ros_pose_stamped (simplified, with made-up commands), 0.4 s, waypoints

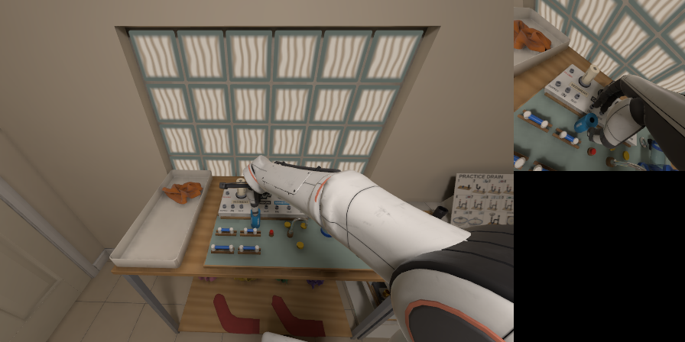R 540 280 147, -1 0 -100, 98 18 -1, 52, tips 21 30 176, 34 103 178, 9 103 178, -14 58 93, -30 55 85. Base. Camera 27 174 697, 80 16 -58, 19 -98 0
pose: {position: {x: 0.5401, y: 0.2798, z: 0.1474}, orientation: {x: -0.641, y: -0.767, z: 0.003, w: 0.002}}
gripper: {position: 0.0515}
thumb: {thumb_x: 0.0213, thumb_y: 0.0299, thumb_z: 0.1764}
index: {index_x: 0.0338, index_y: 0.1029, index_z: 0.1780}
middle: {middle_x: 0.0085, middle_y: 0.1027, middle_z: 0.1779}
ring: {ring_x: -0.0142, ring_y: 0.0575, ring_z: 0.0933}
little: {little_x: -0.0301, little_y: 0.0550, little_z: 0.0848}
base: {forward: 0.0000, left: 0.0000, turn_left: 0.000}

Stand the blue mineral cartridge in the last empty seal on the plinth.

pose: {position: {x: 0.5398, y: 0.2787, z: 0.1351}, orientation: {x: -0.641, y: -0.767, z: 0.005, w: 0.002}}
gripper: {position: 0.0495}
thumb: {thumb_x: 0.0213, thumb_y: 0.0319, thumb_z: 0.1764}
index: {index_x: 0.0338, index_y: 0.1009, index_z: 0.1780}
middle: {middle_x: 0.0086, middle_y: 0.1007, middle_z: 0.1779}
ring: {ring_x: -0.0144, ring_y: 0.0577, ring_z: 0.0938}
little: {little_x: -0.0296, little_y: 0.0550, little_z: 0.0848}
base: {forward: 0.0000, left: -0.0001, turn_left: 0.000}
